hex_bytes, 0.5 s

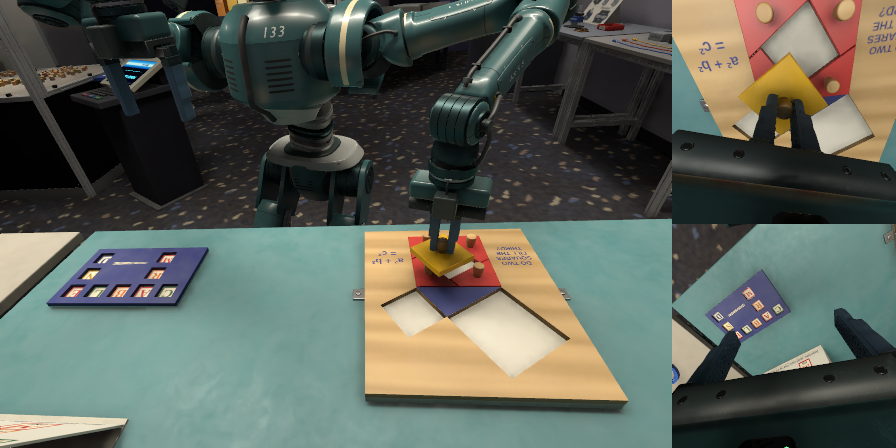R -280 132 517, 0 100 0, 91 0 -42, 110. L 151 366 445, 0 100 0, 91 0 -42, 16. Base. Camera 449, -4 57 82, 100 8 0

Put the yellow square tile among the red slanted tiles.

800800800800800800000A2C88598D7F87F37FFEA7800800800
